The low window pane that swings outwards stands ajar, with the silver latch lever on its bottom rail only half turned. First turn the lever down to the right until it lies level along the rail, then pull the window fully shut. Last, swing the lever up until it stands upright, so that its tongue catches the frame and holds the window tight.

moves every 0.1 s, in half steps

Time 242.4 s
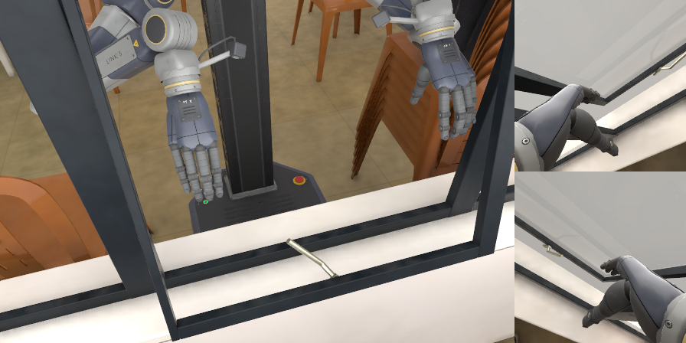C543 R472627384500600500525500403096t515488623i521606624m504606625r487607622l472604602e398613424 L576625414500600500475500597096t515512623i521394624m504394625r487393622l472396602e600621493

R499498503t500501500i500499500m500499500r500499500 L499498503
R505502501497500502500t500505501i500495501m500495500r500495500l500497502 L499500503
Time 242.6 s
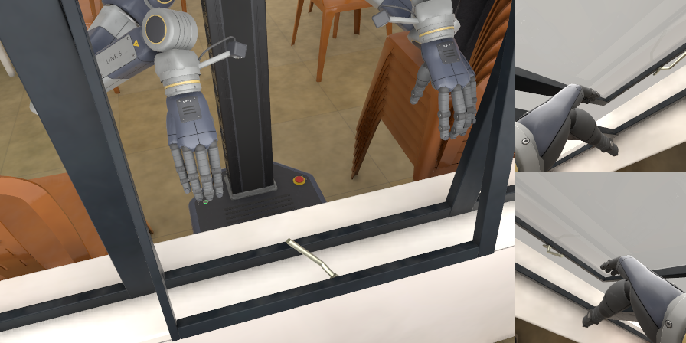C543 R472627384500600500525500403096t515489623i521604625m504606625r487606622l472604602e398613424 L576625414500600500475500597096t515512623i521394624m504394625r487393622l472396602e600621493

R517506502492498507500i500494501 L499500505
R532512502487496513500t500508501i500493501m500495500r500495500l500497502 L495502512
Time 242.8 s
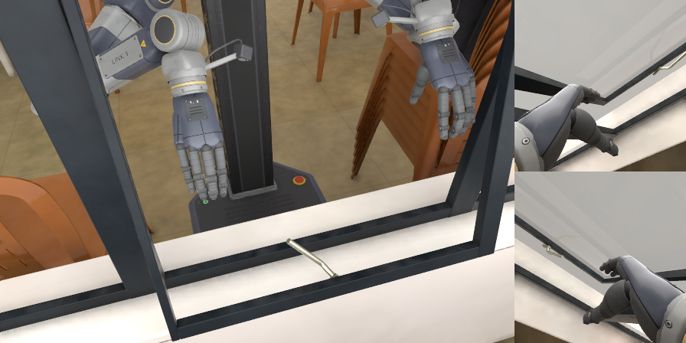C543 R475628384496600496526497404093t515493624i521600625m504602625r488602622l472602604e399613422 L576625414500600500475500597096t515512623i521394624m504394625r487393622l472396602e600621494

R540516502482494517500t500507500i500494500m500495500r500495500l500496502 L494504517
R548520502479492519500i500495500m500495500r500495500 L494506522
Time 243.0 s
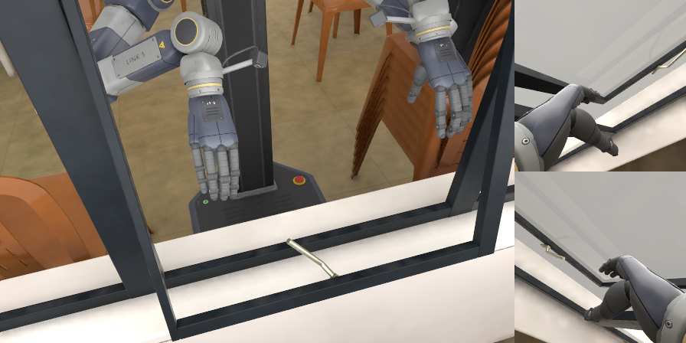C543 R479630384489599489529492405083t515498624i521595626m504599625r488598622l472599605e403612419 L575626416500600500475500597096t515512623i521394624m504394625r487393622l472396602e600622495

R554522501477492520500t500505500i500496500m500495500r500495500l500497501 L492506526
R557524502476492523500t500506500i500495500m500495500r500495500e562480459 L489508529
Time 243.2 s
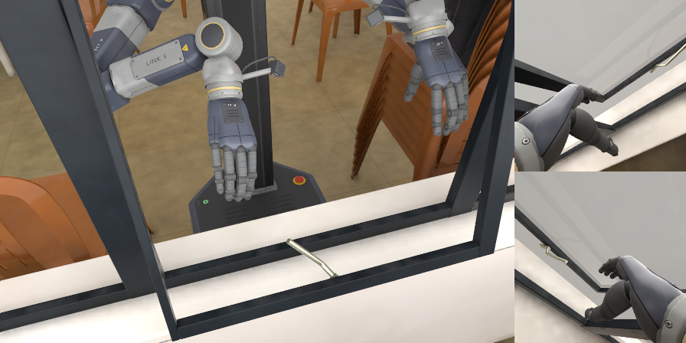C543 R485632383482596480533487407078t515501624i521593626m504596625r488595622l472597606e409610414 L574626419500600500475500597096t515512623i521394624m504394625r487393622l472396602e599623497

R557526502475492524500t500507500m500495500r500495500e568480462 L489510532
R556528500474492522500t500506500i500496500m500495500r500495500l501494503e572486469 L490510534
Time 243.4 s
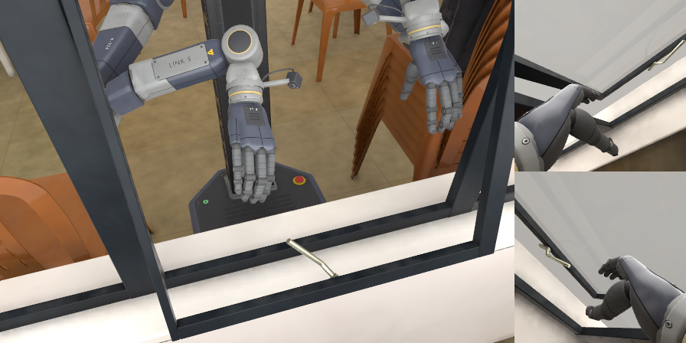C543 R491635383473591470538481409071t515505624i521590625m504592625r488592622l472597606e417608410 L573628423500600500475500597096t515512623i521394624m504394625r487393622l472396602e597625500

R556530500475492521500t500506500i500495500m500495500r500495500l501486503e574490475 L488510535
R553530499476492523500t500505500m500495500r500495500 L487508533
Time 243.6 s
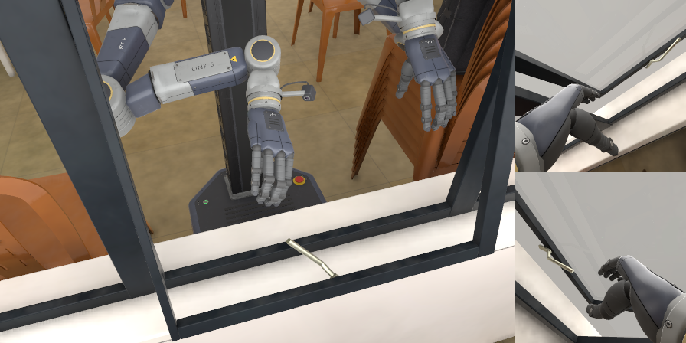C543 R497639382467586461542476412064t515508624i521587625m504589625r488589622l473586609e425607407 L572629426500600500475500597096t515512623i521394624m504394625r487393622l472396602e595627503

R553532499476492523500t500505500i500495500m500495500r500495500l500493501 L489508532
R552536497476492523500t500504500i500495500m500495500r500495500l500494500 L489508532
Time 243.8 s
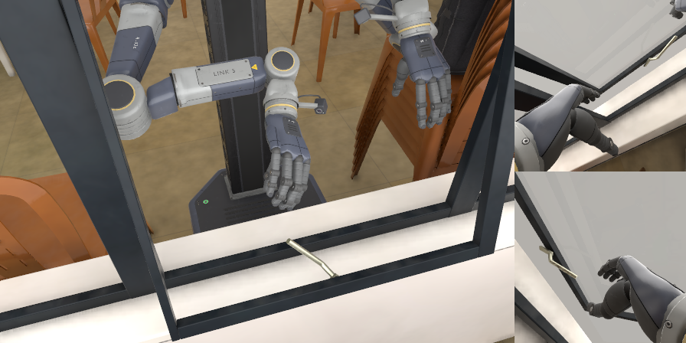C543 R502641382462580454546473415060t515511624i521585625m504587625r488587622l473583609e434606406 L571630429500600500475500597096t515512623i521394624m504394625r487393622l472396602e593629506

R550538494475490521500t500504500i500495500m500495500r500495500 L488510530
R546538491475490521500t500504500i500495500m500495500r500495500l500495500 L490508527
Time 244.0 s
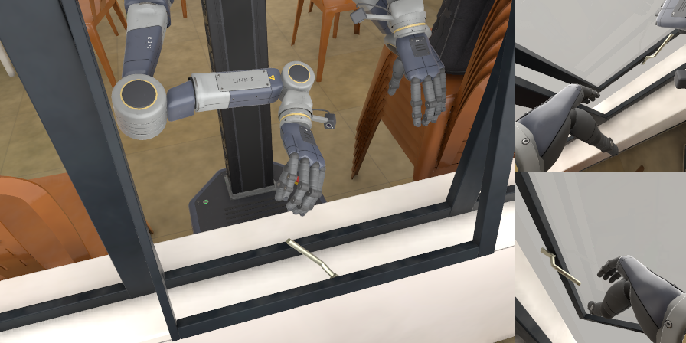C543 R509646380456569443553469421053t515514624i521581625m504583625r488583622l473579609e442607406 L570631433500600500475500597096t515512623i521394624m504394625r487393622l472396602e590631509

R539538491479492519500t500504500i500495500m500495500r500495500l500495500e562502507 L493506523e488506523
R532538491482494517500t500504500i500495500m500495500r500495500l500495500 L494504517
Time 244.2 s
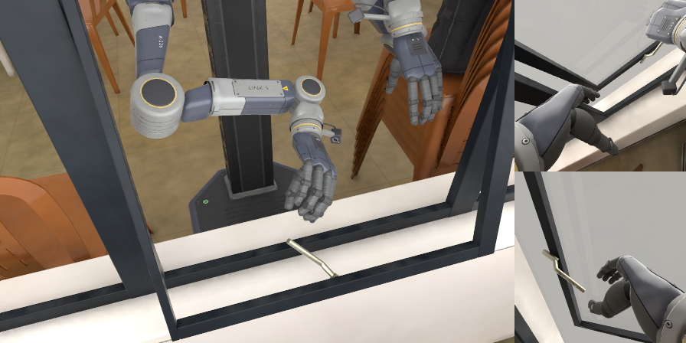C543 R513650379452561437557467425047t515516624i521578625m504580625r488579622l473576609e449607407 L570632435500600500475500597096t515512623i521394624m504394625r487393622l472396602e589632512

R526534489483494515500t500504500i500495500m500495500r500495500l500495500 L494502513
R520534491487494513500t500504500i500495500m500495500r500495500l500495500
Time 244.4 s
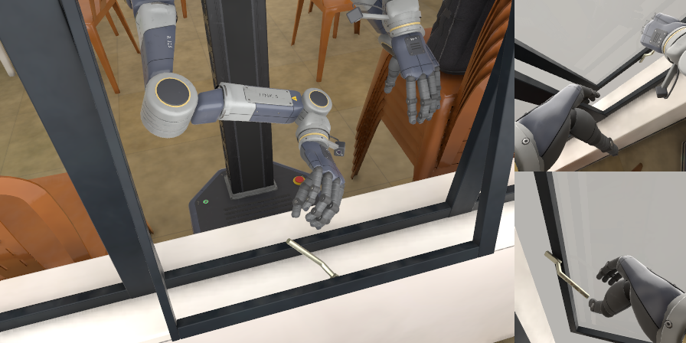C543 R516654377450554432561466428042t515518624i521574625m504576625r488576622l473573609e454608408 L569632436500600500475500597096t515512623i521394624m504394625r487393622l472396602e588633514

R515532489489496509500t500504500i500495500m500495500r500495500l500495500 L498500504
R509528488492498507500t500504500i500495500m500495500r500495500l500495500
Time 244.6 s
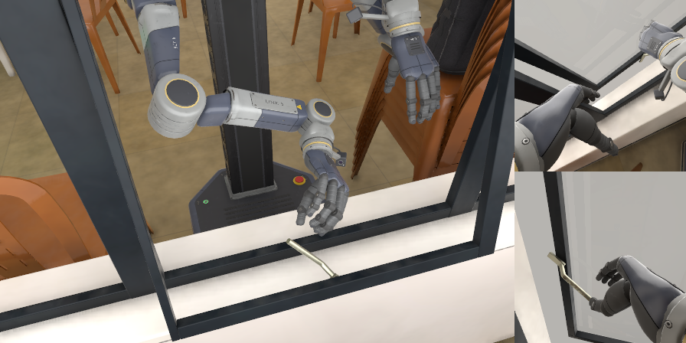C543 R517657376449550430562465430036t515521624i521571626m504573625r488573622l473569609e457609409 L569632436500600500475500597096t515512623i521394624m504394625r487393622l472396602e588633514

R505524488496498505500t500504500i500495500m500495500r500495500l500495500
R501520490497498502500t500504500i500494500m500495500r500495500l500495500
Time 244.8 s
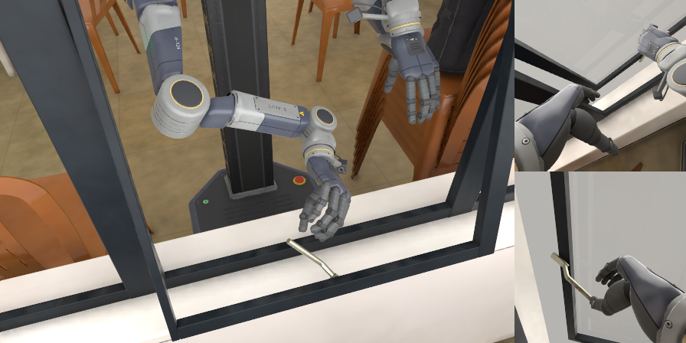C543 R518660374449548429564465431031t515523624i521568626m504570625r488570622l473566609e458611410 L569632436500600500475500597096t515512623i521394624m504394625r487393622l472396602e588633514

R498518492t500504500i500494500m500495500r500495500l500495500
R497512495t500504500i500494500m500495500r500495500l500495500
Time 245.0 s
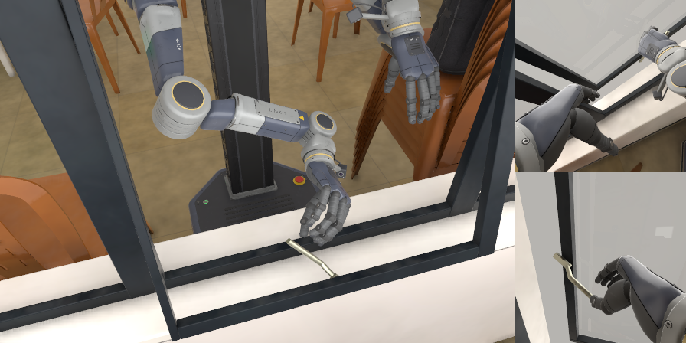C543 R518662373449547428564465431025t515525624i521564626m504567625r488567622l472563609e458612411 L569632436500600500475500597096t515512623i521394624m504394625r487393622l472396602e588633514

R498506497t500504500i500494500m500495500r500495500l500495500
R499504498t500504500i500494500m500495500r500495500l500495500
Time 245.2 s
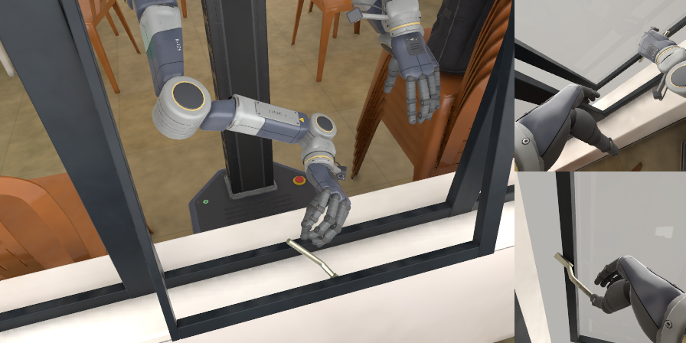C543 R518662373449547428564465431020t515527624i521561626m504564625r488564622l472560609e458612411 L569632436500600500475500597096t515512623i521394624m504394625r487393622l472396602e588633514

Rt500504500i500494500m500495500r500495500l500495500
Rt500505500i500494500m500495500r500495500l500495500
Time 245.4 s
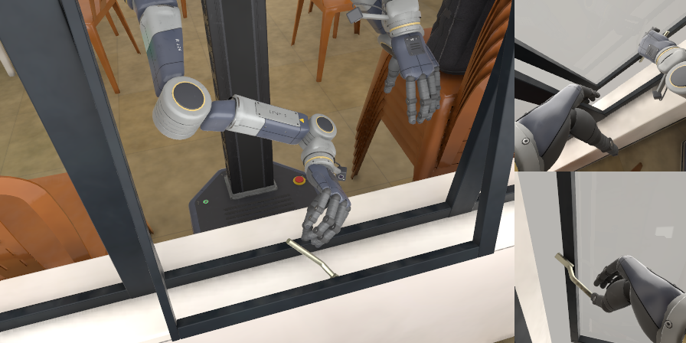C543 R518663373449547428564465431015t515529624i521558626m504561625r488561622l472557609e459612411 L569632436500600500475500597096t515512623i521394624m504394625r487393622l472396602e588633514

Rt500505500i500494500m500495500r500495500l500496500
Rt500505500i500495500m500495500r500495500
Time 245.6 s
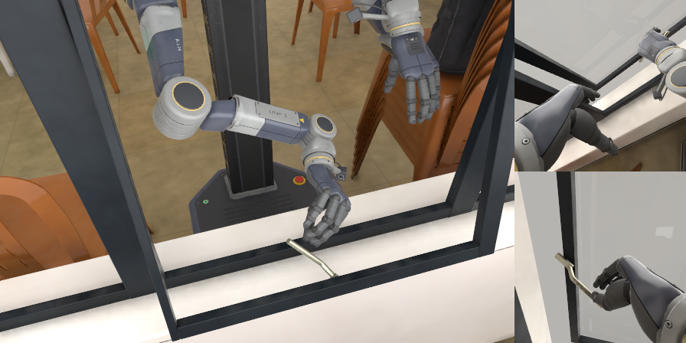C543 R518663373449547428564465431007t516533624i521553626m504557626r488557622l472554609e459612411 L569632436500600500475500597096t515512623i521394624m504394625r487393622l472396602e588633514

Rt499505500m500495500r500495500
Rt499505500m500495500r500495500
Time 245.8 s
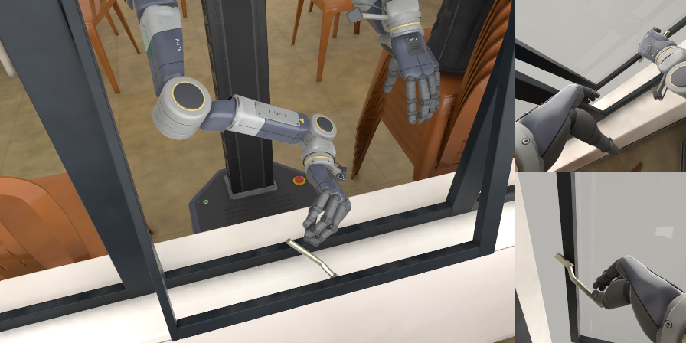C543 R518663373449547428564465431001t515536624i521551626m504554626r488554622l472553609e458612411 L569632436500600500475500597096t515512623i521394624m504394625r487393622l472396602e588633514

R497496502t500505500m500495500r500496500 L497498502
Rt500505500
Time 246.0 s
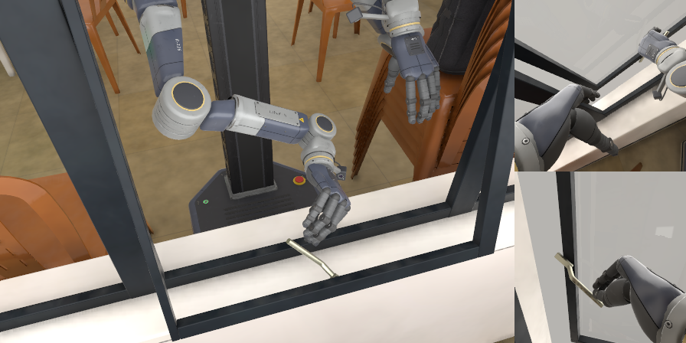C543 R518662373449548428564465431000t515539625i521551626m504551626r488551622l472553609e458612411 L569632436500600500475500597096t515512623i521394624m504394625r487393622l472396602e588633514

Rt500502499i500498499m500499499 L497498502
Rt501513495i499492497m500497498
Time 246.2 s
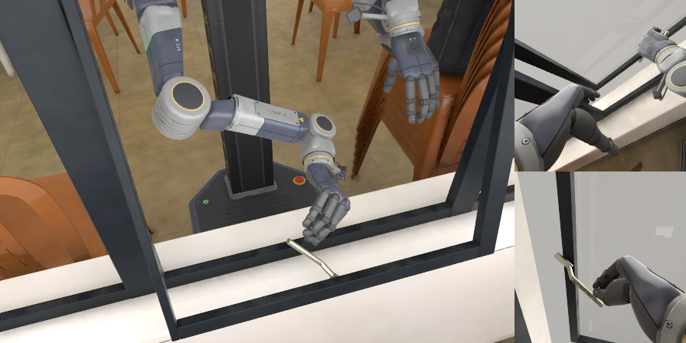C543 R518662373449547428564465431000t515540624i521551626m504550625r488551622l472553609e458612411 L569632436500600500475500597096t515512623i521394624m504394625r487393622l472396602e588633514

Rt503527487i499485493m500493496
R496500500t502518493i499490496m500495498
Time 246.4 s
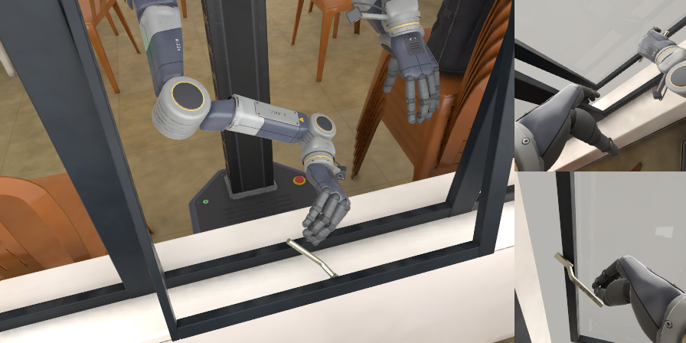C543 R518662373449547428564465431000t514546622i524548625m504549624r488551622l472553609e458612411 L569632436500600500475500597096t515512623i521394624m504394625r487393622l472396602e588633514

R489504497502498496500t501507498i498495498m500498500e490496494
R484506496503498494500t501497501i497500500m501500500e482496492
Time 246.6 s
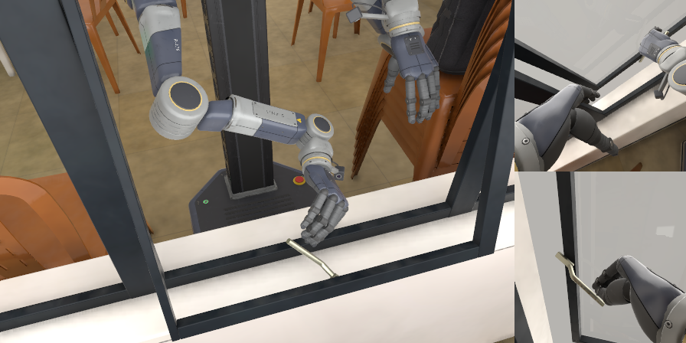C543 R516663372450549429564465431000t513545623i522550625m504550625r488551622l472553609e457612411 L569632436500600500475500597096t515512623i521394624m504394625r487393622l472396602e588633514

R481508495501500495500i499499500e481500495
R483510494500500496500t501499500m500500499
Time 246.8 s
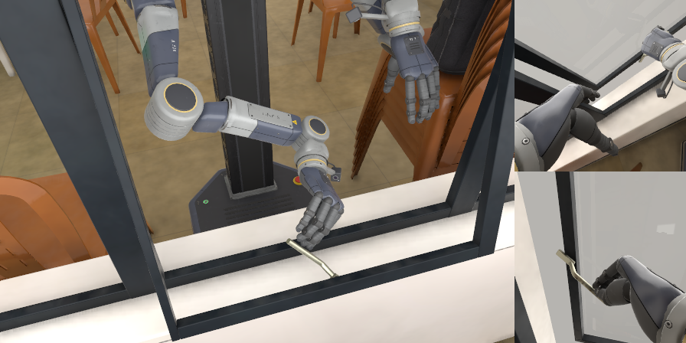C543 R515664372451550429563464431000t514544623i522551626m504550625r488551622l472553609e455612410 L569632436500600500475500597096t515512623i521394624m504394625r487393622l472396602e588633514

R484508493501500490500i500498499
R483508494504500484500i500495498m499499500r500496500l500496500
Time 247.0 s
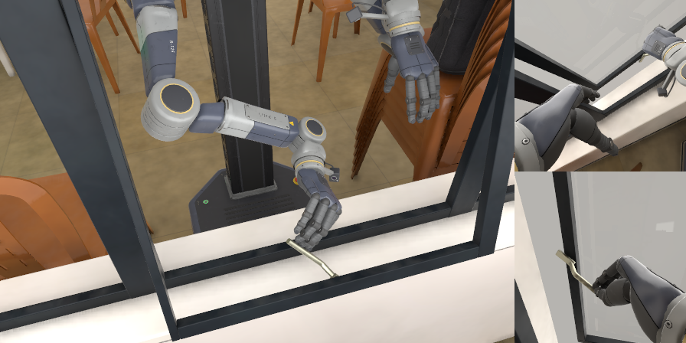C543 R514665372454553428562461432000t513544623i522550626m504551624r488551622l472553609e453612410 L569632437500600500475500597096t515512623i521394624m504394625r487393622l472396602e588633514

R476512491506500475500t502503499i500493498
R469520486508502470500i499494498m500498500
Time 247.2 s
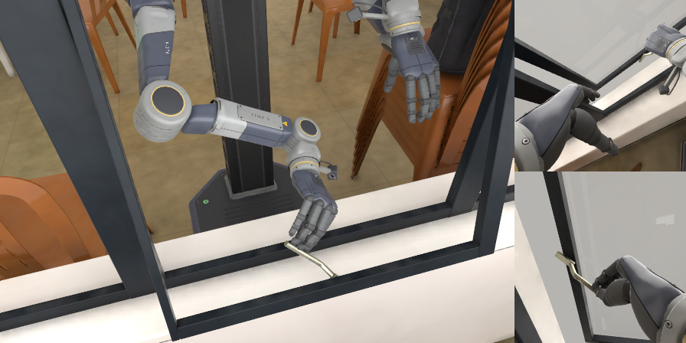C543 R513666371460559429558457431000t513544622i523549625m503552626r488548622l472550609e449613409 L569632437500600500475500597096t515512623i521394624m504394625r487393622l472396602e588633514

R468522484510502469500
R470522485511502468500i498495498m501496499r500498499e449506500
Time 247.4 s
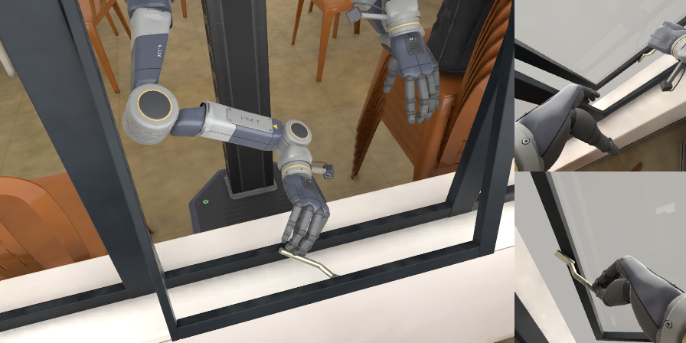C543 R511668370468566432553452429000t513544622i522549625m503552626r487548622l472549609e444614410 L569632436500600500475500597096t515512623i521394624m504394625r487393622l472396602e588633514

R473524486511502468500t503503500i498494498e453506502
R474526487510502469500e453510507
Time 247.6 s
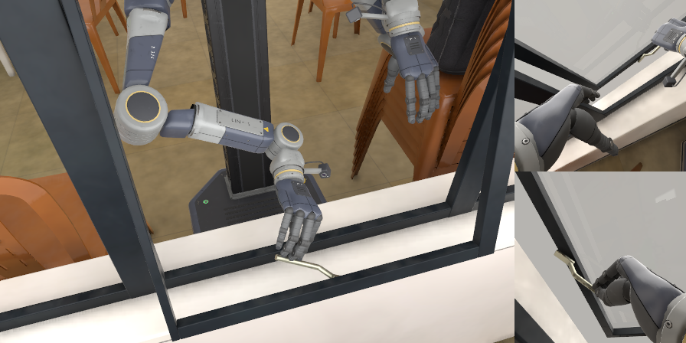C543 R509670369476571434546449428000t513543623i521549625m503552626r487548622l472549609e439614410 L569632436500600500475500597096t515512623i521394624m504394625r487393622l472396602e588633514

R476528486510500469500e452512510
R477528488511500468500e455512510
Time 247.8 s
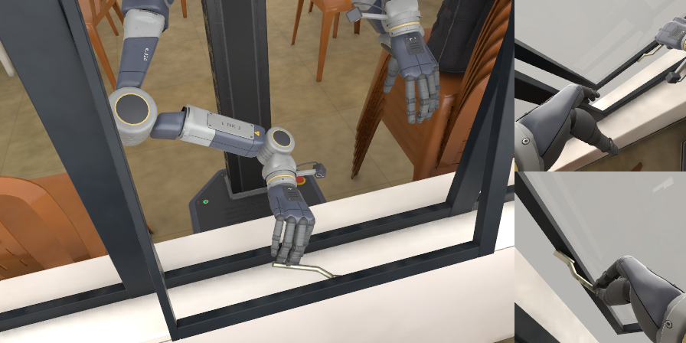C543 R507672368485576437541446426000t512543623i521548625m503552626r487548622l472549609e433615410 L569632436500600500475500597096t515512623i521394624m504394625r487393622l472396602e588633514

R480530489514500469500e458510511
R481532488514500469500
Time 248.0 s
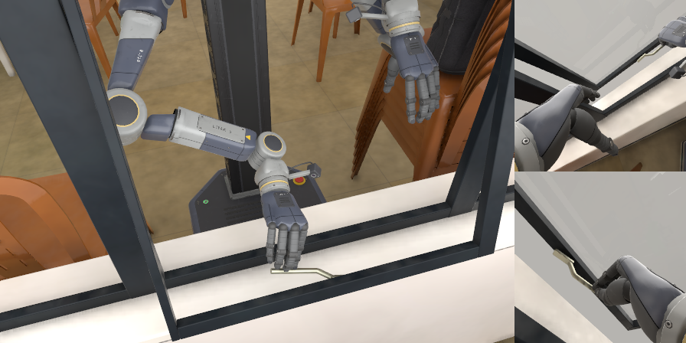C543 R506675366495580440534445424000t512543623i521548625m503552626r487547622l472549609e429616411 L569632437500600500475500597096t515512623i521394624m504394625r487393622l472396602e588633514

R485532490512500470500
R487532489513500471500
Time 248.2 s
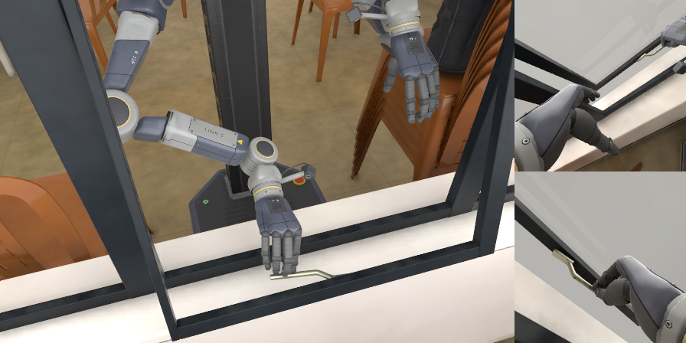C543 R506676366502582443530445422000t512543623i521548625m503553626r487547622l472549609e424617413 L569632437500600500475500597096t515512623i521394624m504394625r487393622l472396602e588633514

R489530493513500474500
R491528493511500480500
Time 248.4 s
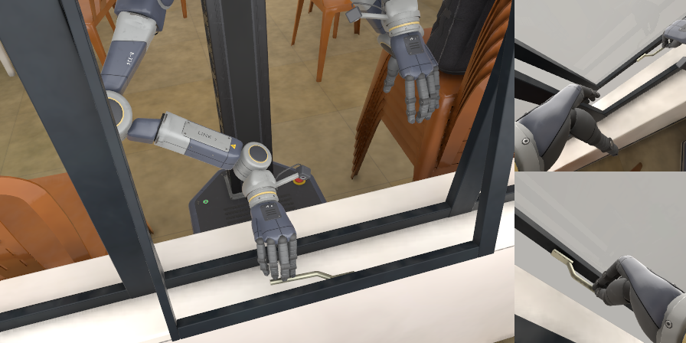C543 R505679365513584447523445420000t512543623i521548625m503553627r487546621l472549609e421618415 L569632437500600500475500597096t515512623i521394624m504394625r487393622l472396602e588633514

R494526494509500483500e490504506
R496520498507500489500e495502503
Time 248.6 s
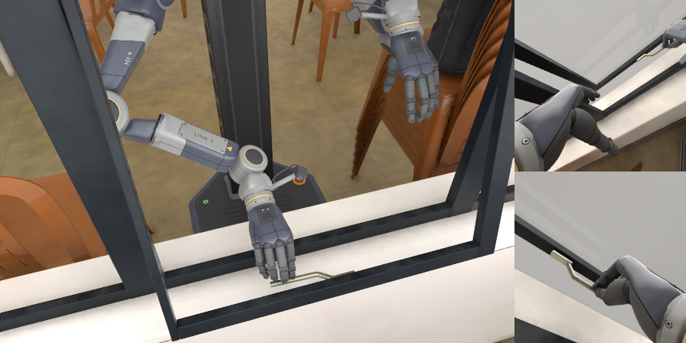C543 R505680365518584448521446419000t512543623i521548625m503553627r488545621l472549609e419619415 L569632437500600500475500597096t515512623i521394624m504394625r487393622l472396602e588633514

R496522498506500494500
R497520499
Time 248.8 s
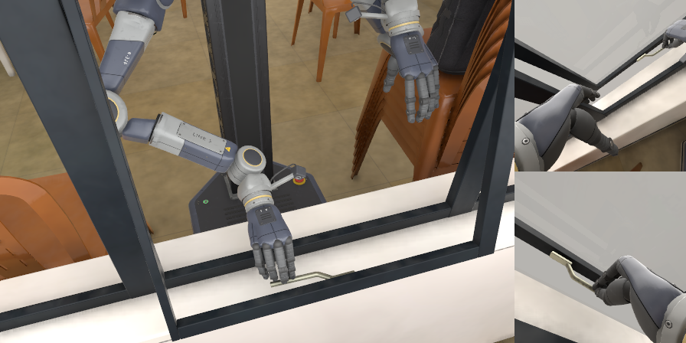C543 R505680365520584449520446418000t512543623i521548625m503554627r488545620l472549609e419619416 L569632437500600500475500597096t515512623i521394624m504394625r487393622l472396602e588633514

R498510501501502506500t503500500i499500500m501498498r499506501l500504500
R499500503500504512500t503493501i500510502m500505499r498513503l499509500
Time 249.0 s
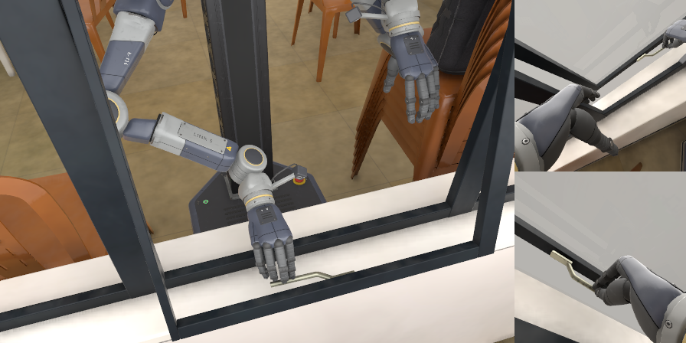C543 R505680365517584449521446418000t512543623i521549625m504554626r487548621l472551609e419619416 L569632436500600500475500597096t515512623i521394624m504394625r487393622l472396602e588633514

Rt503489501i500512501m500507499r499516502l500514500
R498500501t503490501i500514501m500508499r500511500l500510500
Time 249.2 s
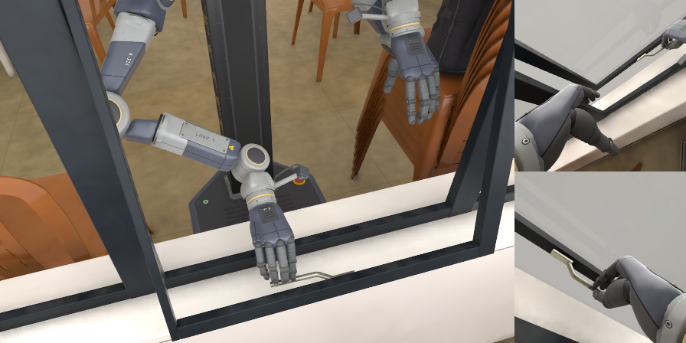C543 R505680365514585449521447418007t515535624i521556627m503559626r486559623l472560609e420619415 L569632436500600500475500597096t515512623i521394624m504394625r487393622l472396602e588633514

Ri500514499m501504499r501506499l501506500
Ri500505499
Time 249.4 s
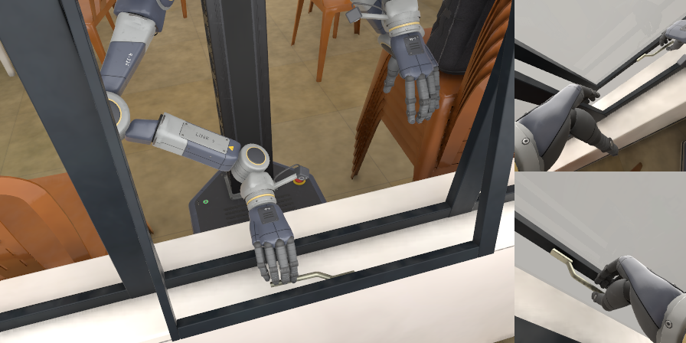C543 R505680365514585449521447418016t515532624i521565626m504562625r487562622l472563609e420619415 L569632436500600500475500597096t515512623i521394624m504394625r487393622l472396602e588633514

R500500500i500500499
R501506495501500502500i500497500l500501500
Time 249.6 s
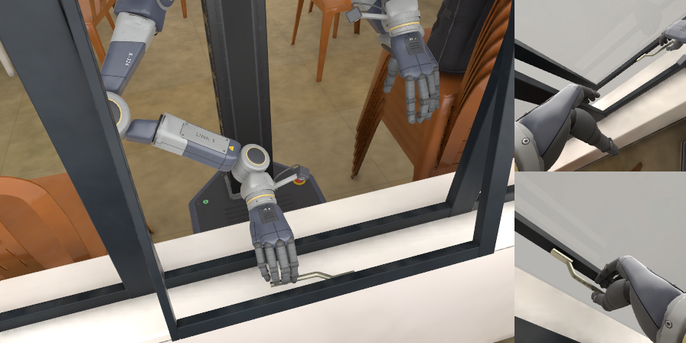C543 R505680365514585449521447418016t515532624i521563625m504562625r487562622l472564609e420619415 L569632436500600500475500597096t515512623i521394624m504394625r487393622l472396602e588633514

R501514490499500503500t500506500i500495500m500496501r500495500l500495500
R501520490i500495500
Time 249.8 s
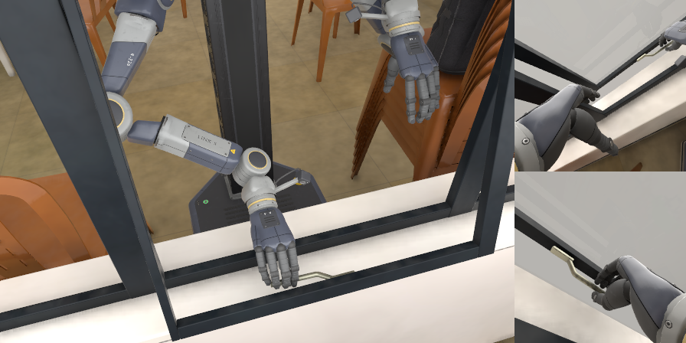C543 R505681364513585449522447418013t515533625i521562626m504561625r487561622l472563609e421619415 L569632436500600500475500597096t515512623i521394624m504394625r487393622l472396602e588633514

R501520495i500494500m500496500r500494500l500495500
R501510497t500505500i500495500m500494500r500494500l500495500
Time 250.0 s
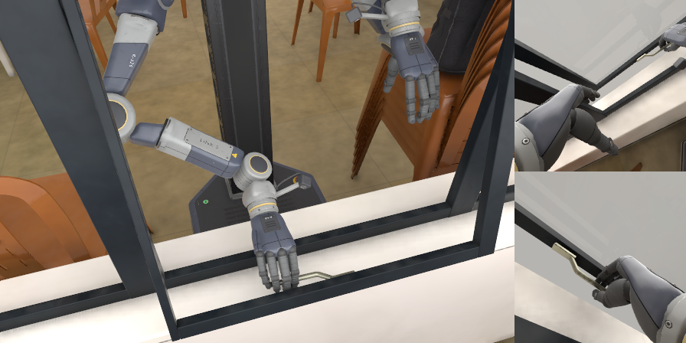C543 R505684363513585449522447418005t515537625i521557626m504557625r487557622l472558609e422620416 L569632436500600500475500597096t515512623i521394624m504394625r487393622l472396602e588633514

Rt500505500i500494500r500494500l500495500
R498500508502500499500t500505500i500494500m500495500r500499499l500495500
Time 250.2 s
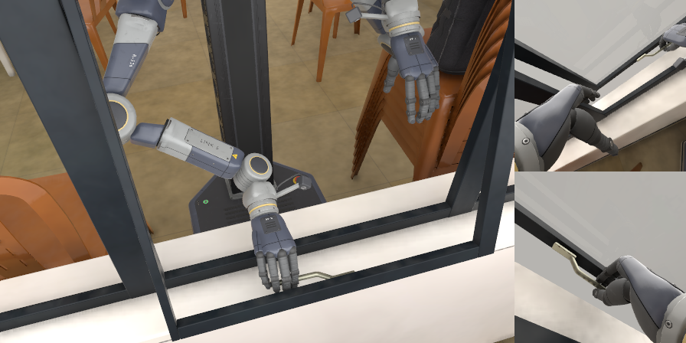C543 R505684362513585449522447418000t515540625i521556626m504554626r487555623l472555609e422620416 L569632436500600500475500597096t515512623i521394624m504394625r487393622l472396602e588633514

R494498517503500501500t501510496i500494497m500498498r501497499l501495500
R491492533505500501500t503525488i499484492m500494496r501494497l501498499e490494499
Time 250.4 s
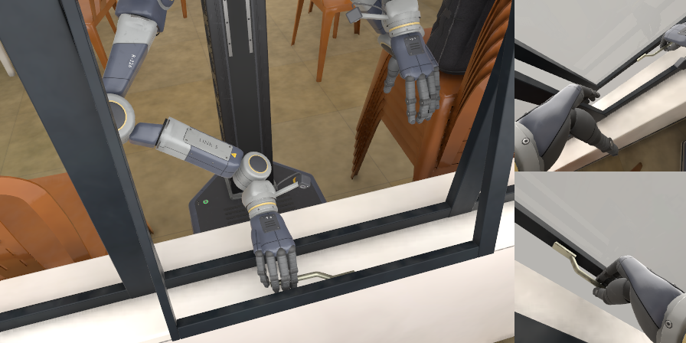C543 R505684364513586450522448417000t516543624i522558627m504555626r487557623l471553610e422620416 L569632436500600500475500597096t515512623i521394624m504394625r487393622l472396602e588633514

R488488551508500502500t505536478i498473486m500488493r502490496l502497499e482494501
R482484576513500502500t505536477i497472486m501486492r502488495e475498508
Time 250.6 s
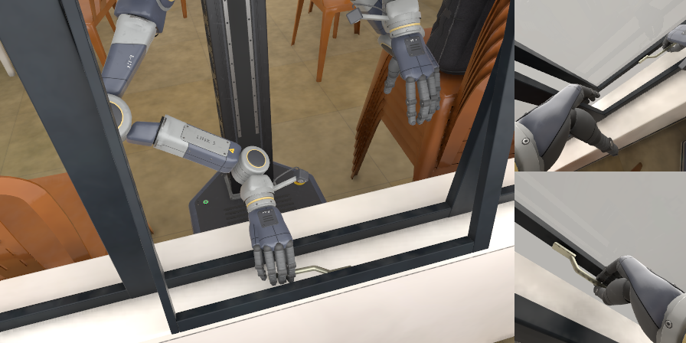C543 R503684369512588453522452415000t516546622i521557626m503553625r488555623l470553609e420619416 L569632436500600500475499597096t515512623i521394624m504394625r487393622l472396602e588633514

R478484597515500503500i497472486l503498499e470502513
R477488604516500504500t504531481i498471485r501492496l504498499e473504513
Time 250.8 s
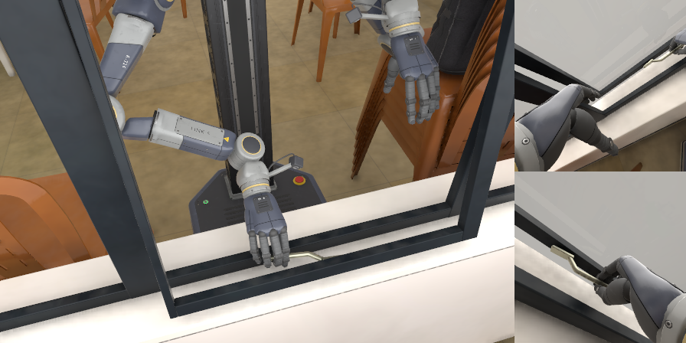C543 R501683379510590459522457412000t517548621i522557626m507551624r488552621l472551609e417620417 L569632436500600500475500597096t515512623i521394624m504394625r487393622l472396602e588633514

R480490600516500504500i497470485m498491495e478506513
R482488585515500503500t503530481m498491495l502500500e483504510
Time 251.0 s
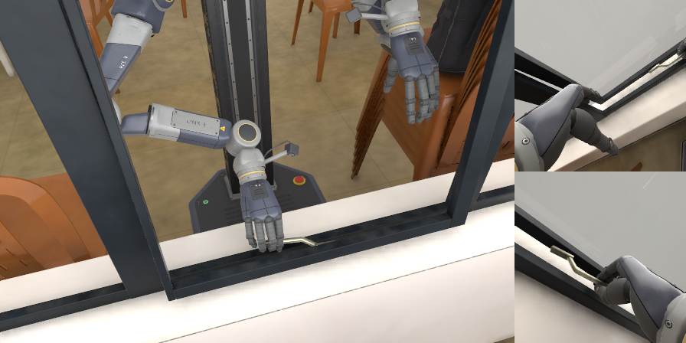C543 R498683388509593464523463410000t517549621i521557626m504550624r488552621l472551608e414620419 L569632436500600500475500597096t515512623i521394624m504394625r487393622l472396602e588633514

R486488571513498502500e488502507
R489488555508498502500
